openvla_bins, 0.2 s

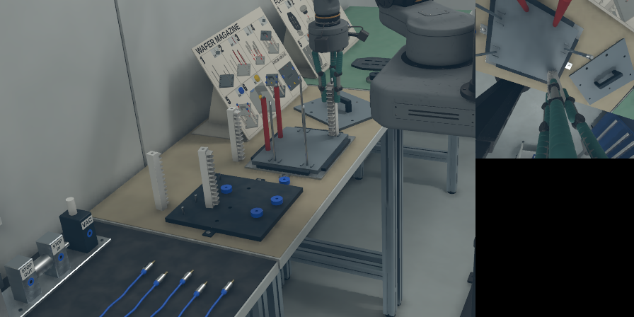R 250 -167 1878, 11 89 45, -61 -30 74, 24. Base. Camera 841, -10 -89 -45

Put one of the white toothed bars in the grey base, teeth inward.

128 128 128 128 128 128 92 128 128 128
